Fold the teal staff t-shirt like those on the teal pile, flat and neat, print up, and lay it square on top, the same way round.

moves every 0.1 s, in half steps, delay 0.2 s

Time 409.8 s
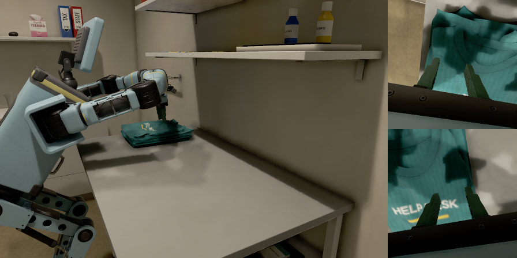C516 R459584593512599507546501411046e453538513 L452588638509599506546501411046e375545657

L458490469501500498500
L467494474
L476496482500500500500
L489498491
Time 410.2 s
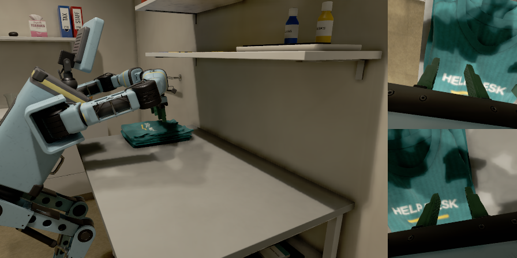C516 R459584593512599507546501411046e453538513 L442585631511599508546502411046e369543662

L497500498
hold
hold
R487494495499500502520 L488496493499500502520
R471490486e498486487 L471490486
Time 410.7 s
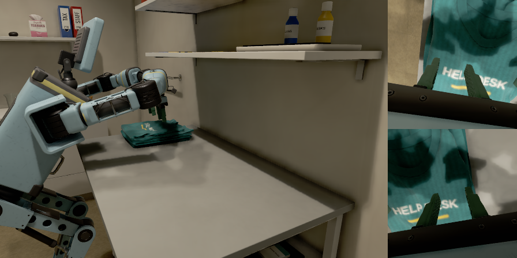C516 R459584593512599507546501411046e453538513 L439585629511599507546501411046e368542664

R455484479498500503500 L456484480498500503500e482484511
R446480474497500505500 L447482476497500505500
R442478472497500505500 L443480474497500505500
R440480472497500505500 L441480473497500505500
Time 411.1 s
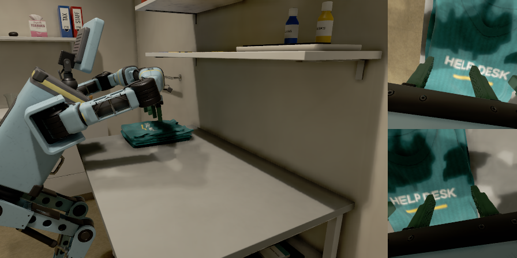C516 R451581590510599506546501411066e453536511 L432582626509599506546501411066e366541665

R440480472497500505500 L440480472497500505500
R443480474497500505500 L443482474497500505500
R453482478497500505500e494482494 L455484479497500505500
R466488483497500505500 L465488485497500505500
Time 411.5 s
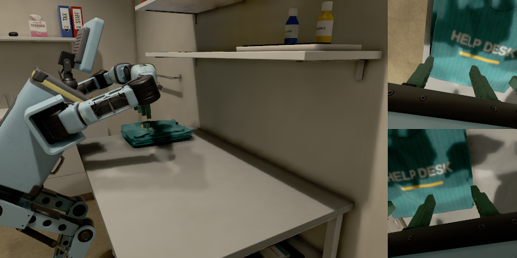C516 R438576584506600504546501411066e452533508 L420578620506600504546501411066e361539668

R482494492 L482494492
L495498497
R500500500
hold
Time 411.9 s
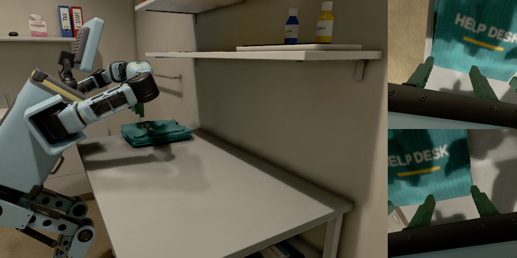C516 R432574581504600503546501411066e452531506 L413576617504600503546501411066e359537669

R500502500500500500478 L500502500500500500518
R495508497 L502508501
R489514491 L503516499
R481524485499500502500 L502528497499500502500
R476534482498500503500 L503536495e503512502
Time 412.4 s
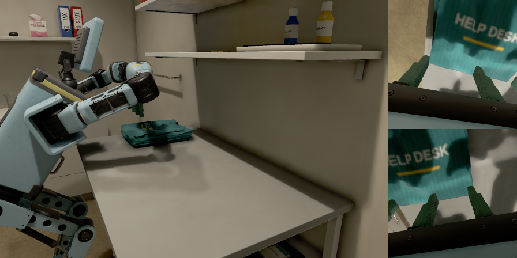C516 R431575580504600503546501411044e452531506 L413577617504600503546501411084e359538669

R478540483 L505542496498500503500
R479542484498500503500 L504544498
R481544485 L503544499498500503500
R484544488499500502500 L503542499
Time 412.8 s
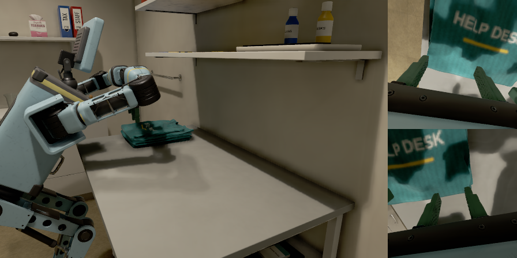C516 R427582577503600502546500411044e453534504 L414584616502600502546501411084e360541670

R491544492499500502500 L501542498497500501500
R495544497498500503500e505516499 L501544498
R497544498 L502542501
R498542499 L500538500
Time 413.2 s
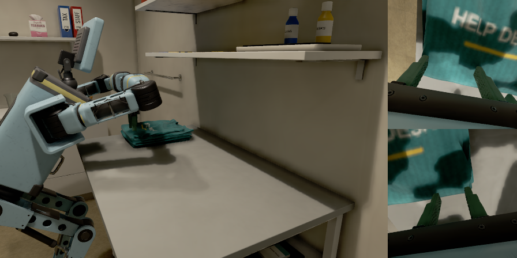C516 R424591574501600501546500411044e455539504 L414593616500600500546500411084e361546670

R500534500 L500530500
R500524500 L500522500e500502500
L500512500500500500497e500500500
L500506500500500500509e500500500
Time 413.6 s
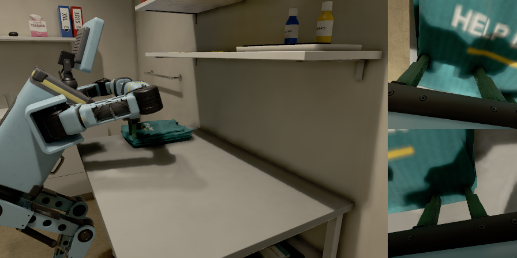C516 R423600574500600500546500411044e456542504 L415601616500600500546500411084e361551671

Le500502500
L499504502501500503500
R500506500
hold
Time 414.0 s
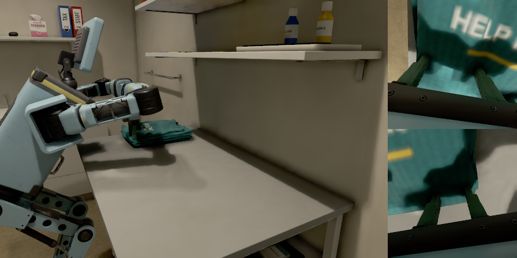C516 R423601574500600500546500411044e456543504 L415602616501600500546499411084e361550671

hold
R501508498 L500508500
R501510498 L500510500
hold
hold
